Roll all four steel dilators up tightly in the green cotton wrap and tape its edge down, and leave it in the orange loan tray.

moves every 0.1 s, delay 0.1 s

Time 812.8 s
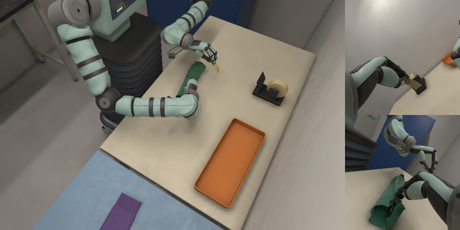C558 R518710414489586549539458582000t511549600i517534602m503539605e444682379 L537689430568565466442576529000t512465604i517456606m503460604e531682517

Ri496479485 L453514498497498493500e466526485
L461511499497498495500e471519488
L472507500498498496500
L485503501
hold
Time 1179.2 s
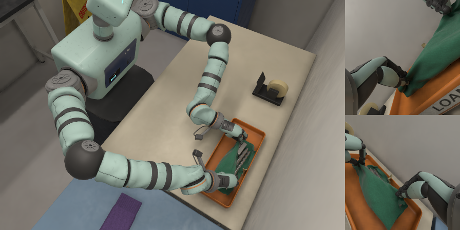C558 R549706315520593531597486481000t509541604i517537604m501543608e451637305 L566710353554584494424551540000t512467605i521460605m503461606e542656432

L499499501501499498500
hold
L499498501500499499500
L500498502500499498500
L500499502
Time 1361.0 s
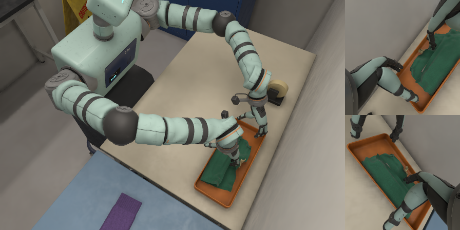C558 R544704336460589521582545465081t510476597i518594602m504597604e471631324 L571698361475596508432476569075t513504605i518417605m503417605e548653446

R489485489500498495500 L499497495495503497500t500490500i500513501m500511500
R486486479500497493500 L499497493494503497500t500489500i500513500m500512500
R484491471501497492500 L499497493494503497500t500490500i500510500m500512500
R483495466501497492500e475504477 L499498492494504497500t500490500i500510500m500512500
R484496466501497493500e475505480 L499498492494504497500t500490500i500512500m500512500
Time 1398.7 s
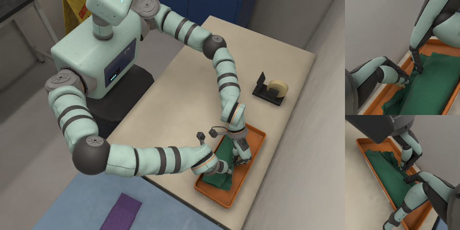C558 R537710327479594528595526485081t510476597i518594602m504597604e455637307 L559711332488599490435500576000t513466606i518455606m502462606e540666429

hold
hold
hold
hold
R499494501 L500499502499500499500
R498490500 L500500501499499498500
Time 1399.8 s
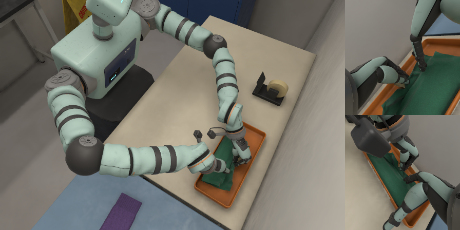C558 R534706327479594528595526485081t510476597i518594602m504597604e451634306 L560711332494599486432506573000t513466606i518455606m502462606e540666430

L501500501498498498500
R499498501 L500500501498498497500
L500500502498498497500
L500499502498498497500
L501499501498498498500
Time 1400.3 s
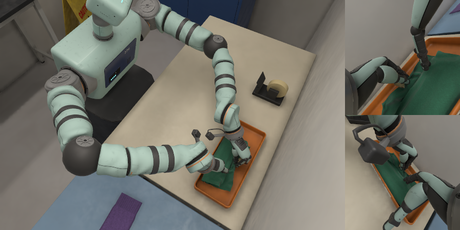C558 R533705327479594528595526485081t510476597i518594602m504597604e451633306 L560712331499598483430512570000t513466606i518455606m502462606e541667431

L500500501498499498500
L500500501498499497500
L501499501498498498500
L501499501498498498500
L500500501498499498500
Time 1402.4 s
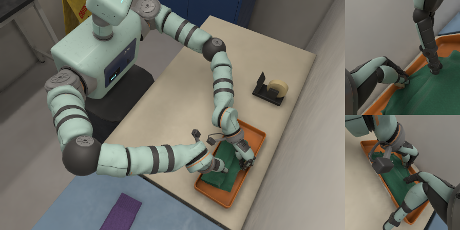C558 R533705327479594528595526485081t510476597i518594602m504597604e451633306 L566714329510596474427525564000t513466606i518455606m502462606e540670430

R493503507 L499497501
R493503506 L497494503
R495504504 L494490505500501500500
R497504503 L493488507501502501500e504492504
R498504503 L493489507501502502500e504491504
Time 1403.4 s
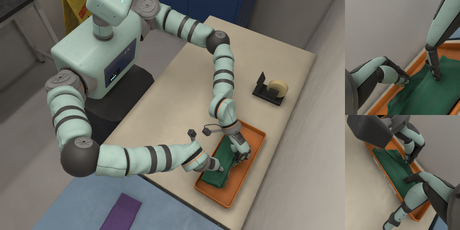C558 R530709329479594528595526485081t510476597i518594602m504597604e450634305 L559707333504597476431520569000t513466606i518455606m502462606e544665435

L489497508502503502500
L490498508502503502500
L491500507501503503500
L491502506501502503500
L492503506501502502500
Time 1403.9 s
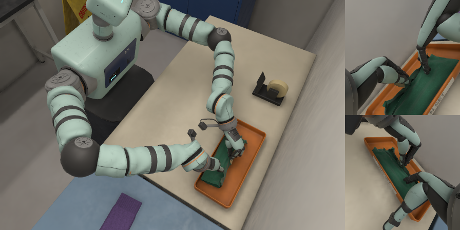C558 R530709329479594528595526485081t510476597i518594602m504597604e450634305 L553707336499598479433515573000t513466606i518455606m502462606e545665438

L493503505502502502500
L493504505502502502500
L494504505502501502500
L495504504
L497502503501501501500
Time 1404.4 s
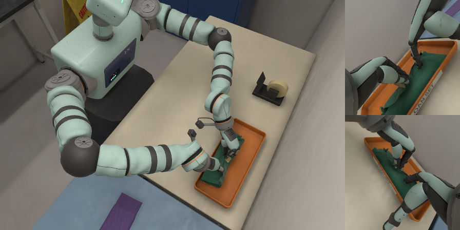C558 R530709329479594528595526485081t510476597i518594602m504597604e450634305 L551710338495598482435511575000t513466606i518455606m502462606e545665439

hold
hold
L499499501
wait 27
L499499501
L499500501501500501500
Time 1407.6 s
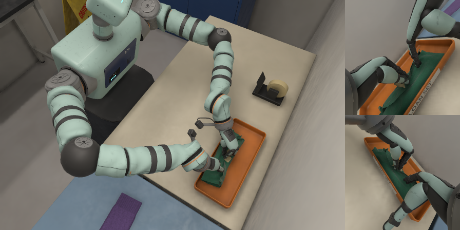C558 R530709329479594528595526485081t510476597i518594602m504597604e450634305 L550711339494598483436510576000t513466606i518455606m502462606e545666439

L498500502
R499497501 L499500502501500501500
R499491501 L499501502501500501500
R501484501 L498501501501500501500
R508486498500498500500 L498501501502500501500
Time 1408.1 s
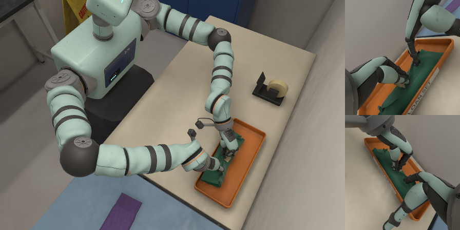C558 R530707329479594528595526485081t510476597i518594602m504596604e449632306 L550711339492599485435507576000t513466606i518455606m502462606e545666438

R516492494500496500500 L499501502502500501500
R521498493500496500500e520511507 L499501502501500502500
R520502494500496500500 L499501501501500502500
R513507497
R504511501
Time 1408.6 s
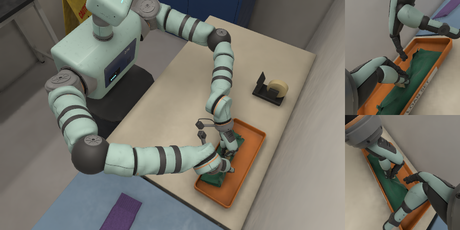C558 R539705326477593527596526491081t510476597i518594602m504596604e456636308 L549712339490599487435504576000t513466606i518455606m502462605e545666437

R498510504
R496506505
R495501506
R494498506
R494496506
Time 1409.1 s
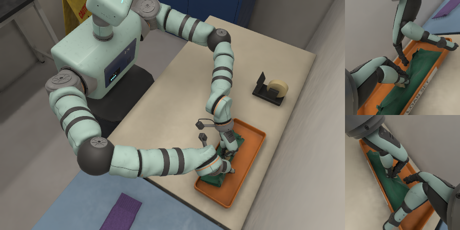C558 R539710327477594527596526491081t510476597i518594602m504596604e457638308 L549712339490599487435503576000t513466606i518455606m502462605e545665437

R494496506
R493497505
R493498505
R494498505
R495499505
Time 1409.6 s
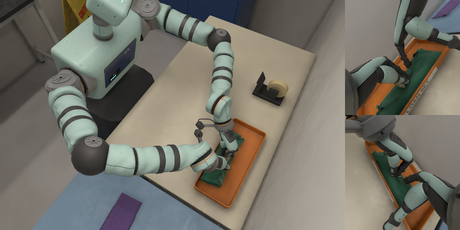C558 R535709330477594527596526491081t510476597i518594602m504597604e454636307 L549712339490599487435503576000t513466606i518455606m502462605e545665437

R495499505
R495499505
R496498503
R498498502
hold
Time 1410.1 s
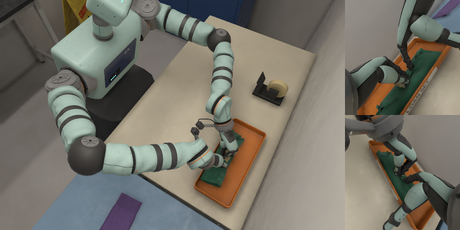C558 R533709332477594527596526491081t510476597i518594602m504597604e453635307 L549712339490599487435503576000t513466606i518455606m502462605e545666437

hold
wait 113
L500498502t501482494i499511496m501501499
L500496502t499509501i501487502m500480503
L499496501t499536500i500466501m499457502
L498496501t500541499i499461499m500456501
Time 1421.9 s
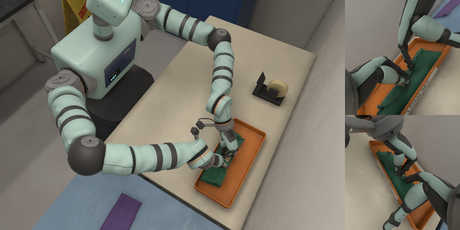C558 R533709332477594527596526491081t510476596i518594602m504597604e453635307 L549711339490599487435503576014t513472607i519445608m502446608e545665438

L498497502t500539496i499465496m502469498
Lm502482496
Lt500518495i500491497
Lt501513496i500497499
L498494502t501512496
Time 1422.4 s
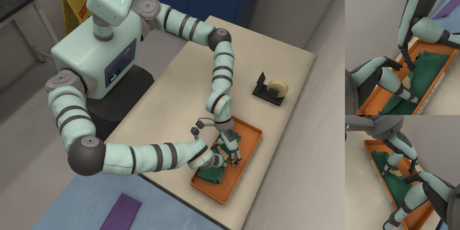C558 R533709332477594527596526491081t510476596i518594602m504596604e453635307 L549711339490599487435503576081t512508604i518412605m503411605e545665438

L499491502t501505498
L500490502t500498500
L500489502t500495502
L500487502
L500486503t500497501
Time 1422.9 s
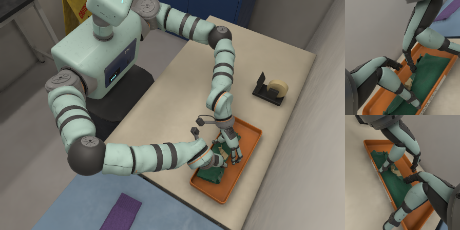C558 R533709332477594527596526491081t510476596i518594602m504596604e453635307 L549706340490599487435503576081t513512603i518411604m503410605e545662438

L501486503
L501486503t500499500
L501490503
hold
hold
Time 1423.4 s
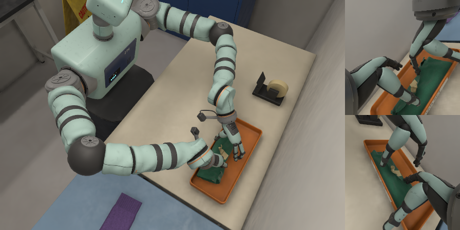C558 R533709332477594527596526491081t510476596i518594602m504596604e453635307 L550701341490599487435503576081t513510603i518411604m503410605e546660439

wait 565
R499498501 L500498500t499499501i500501500m500501500
R498494501 L503493498501500499500t499490501i500505501m500506500
R496490502 L507489496502501499500i500505501
R494489504500501500500 L508491494502501500500t500492501i500503500m500506500
R494490505 L507494493502501500500t500494500i500500499m500506500
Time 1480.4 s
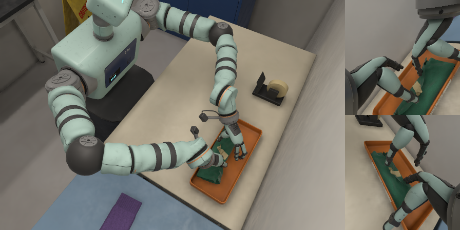C558 R532707332477594527596526491081t510475596i518594602m504596604e451633306 L552699339490599489436502577072t513502604i518419607m503415605e544658436

R492493506 L507497494502501499500t500494500i500498498m500506500
R490497508501499500500e498497500 L506499495502500499500i500497498m500506500
R489499510 L503499498t500494500i500496498m500505500
R488500510501499500500 Lt500494500i500493498m500505500
R489500510502499500500 Li500492498m500505500
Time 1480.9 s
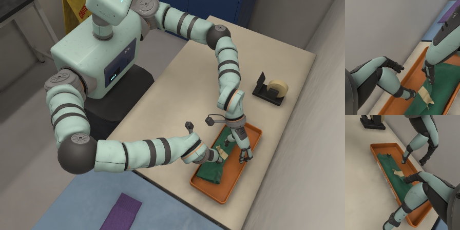C558 R528705335477593528596526491081t510475596i518594602m504596604e449630306 L555698336490599493436500577061t513495604i517421607m503423605e542657433

R490500509502499500500 Lt500495500m500505500
Lt500496500m500505500
R498499502 Lt500496500m500505500
R499498502 Lt500497500m500505500
Lt500497500m500505500
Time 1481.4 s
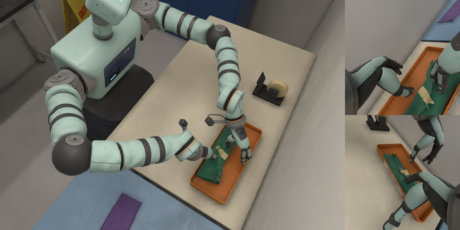C558 R524705338477593530596526493081t510475596i518594602m504596604e446630305 L555698336491599492436500577054t513488604i517413605m503430605e542657433

R499498501 Lt500497500m500505500
Lt500497500m500505500
Lm500505500
Lt500498500m500505500
L499503501t500498500m500505500
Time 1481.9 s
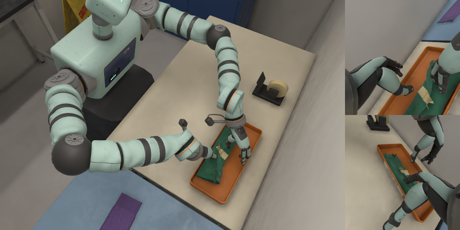C558 R524705338477593530596526493081t510475596i518594602m504596604e446630305 L555698336491599492436500577047t513485604i517413605m504437605e542657433

L498507501501499498500t500498500m500505500
L498509502502499498500t500497500m500505500
L498509502502499498500m500505500
L497510502501499498500t500497500m500505500
L497510502501499498500m500505500
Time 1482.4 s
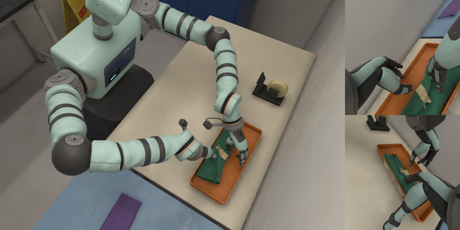C558 R524705338477593530596526493081t510475596i518594602m504596604e446630305 L555703336494600495435500576040t513481604i517413605m504445605e542660432

L496508503501499498500t500497500m500505500
L494507504501499499500m500505500
L494506506t500497500m500504500
L493505507t500497500m500503500e503501503
L492505508t500497500
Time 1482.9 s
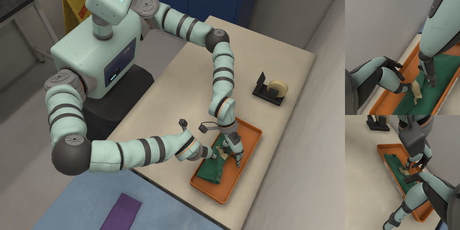C558 R524705338477593530596526493081t510475596i518594602m504596604e446630305 L553708338496600496434500575034t513478604i517413605m504452605e542661432

L493504508t500497500
L494503506t500497500
L495504504
L497505503t500497500
L499504502t500497500
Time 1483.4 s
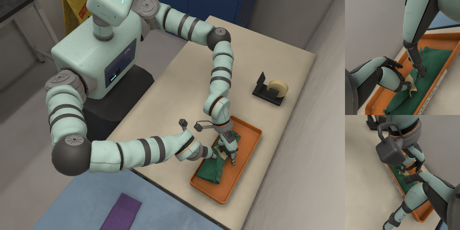C558 R524705338477593530596526493081t510475596i518594602m504596604e446630305 L549711340496600496434500575029t513474604i517413605m504453605e543662434

L501502501t500497500
L502500500t500497500
L503499499t500497500
L503499499t500496500
L503499499t500495498i500504501m500502499
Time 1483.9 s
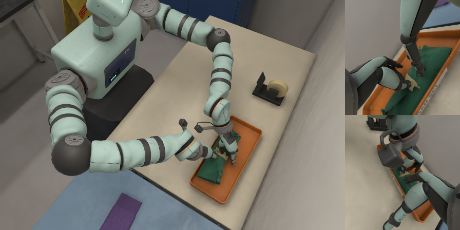C558 R524705338477593530596526493081t510475596i518594602m504596604e446630305 L550713340495600496434500575026t513471605i517413605m504453605e543663434

L503499499t501488495i500510502m500505498
L503499498t502482492i500514503m500507497
L503499498
L503498499t501491496
L503498500t500498499
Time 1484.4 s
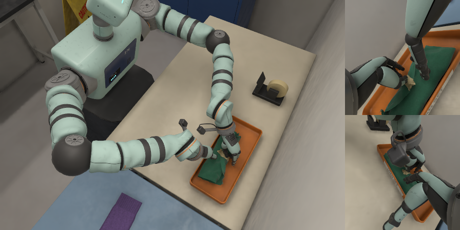C558 R524705338477593530596526493081t510475596i518594602m504596604e446631305 L552713339495600497434499575002t515457599i517425608m504459603e542663433

L501498500t497514507i500491497m500494503
hold
Li500492497
Lt499506502i500500499
Li500504500
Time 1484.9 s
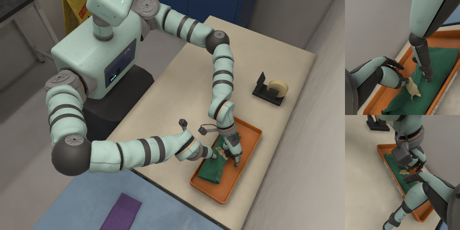C558 R524705338477593530596526493081t510475596i518594602m504596604e446630305 L553713338495600496434500575016t513466604i517420606m504454605e542663432

Li500505500
Li500504500
Li500504500
Li500505500
hold
Li501504500
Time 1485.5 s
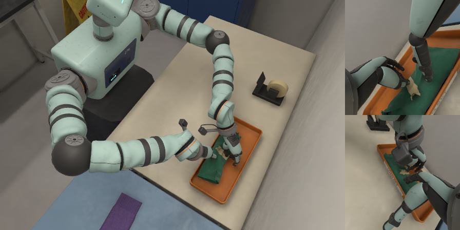C558 R524705338477593530596526493081t510475596i518594602m504596604e446630305 L553713338495600496434500575015t513468604i517427605m504454605e542663432

Li501505500
Li500505500
Li500505500
Li500505500
Li500505500
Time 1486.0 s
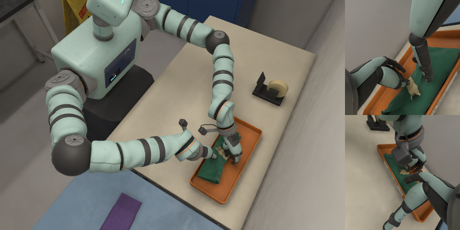C558 R524705338477593530596526493081t510475596i518594602m504596604e446630305 L553713338495600496434500575011t513468604i518433605m504454605e542663432

Li500505500
Li500505500
Li500505500
Li500505500
Li500505500
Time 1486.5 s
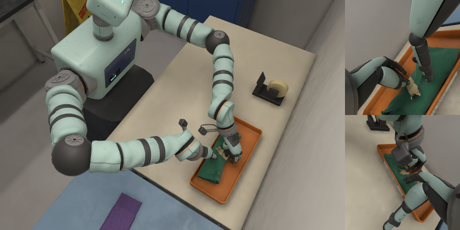C558 R524705338477593530596526493081t510475596i518594602m504596604e446630305 L553713338495600496434500575008t513468604i518441605m504454605e542663432

R500497498499501500500 L500497501t500496500i500505500m500505500
R502493492497504500500 L501494500501500501500i500506500
R504491486496505500500 L501493499502500501500t500495500i500506500m500506500
R508492481496505501500 L501494498502500502500t500495500i500506500m500506500
R512495480e509503503 L502495498502500502500t500495500i500506500
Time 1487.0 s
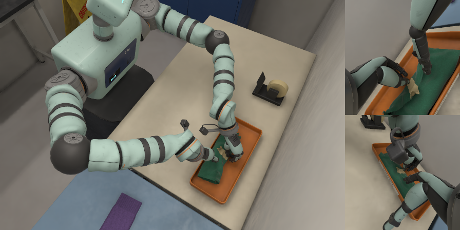C558 R526703333478594527596526487081t510475596i518594602m504596604e446629306 L554712337494600498434497575000t513464605i518450606m503458606e541662430

R517498480499500500500 L502497499502500502500t500495499i500506500
R519502481500498499500 L502498499502500502500t500499499i500506499m500499498
R517505483501498499500 L503498499502500501500i500501499
R512510488 L503499499502500501500
R506515495501499499500 L502499499502500502500t500496498i500501499
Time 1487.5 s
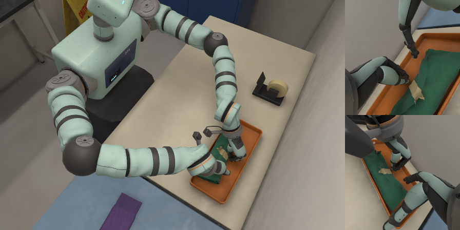C558 R535704323478594527596526487081t510475596i518594602m504596604e451634306 L555711336491600502434492575000t513464605i518455606m503459606e540662428

R500516500 L502499499502500502500t500495498i499503499m500501499
R495512503 L503499499502500501500
R493506505 L502498499502500502500
R492502507 L502498499502500502500i500503499
R492499506 L502500500502500501500
